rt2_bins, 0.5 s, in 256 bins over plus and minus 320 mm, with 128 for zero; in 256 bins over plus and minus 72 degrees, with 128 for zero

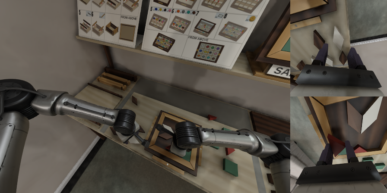R 354 -127 102, 0 0 -100, 94 -34 0, 37. L 386 97 98, -1 0 -100, -73 68 0, 56. Base. Head 5 51. Camera 236 7 617, 63 6 -78, 9 -100 0

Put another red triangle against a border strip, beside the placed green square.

0 128 128 118 128 128 128 180 128 128 118 128 127 128 103 128 128 128 128 128
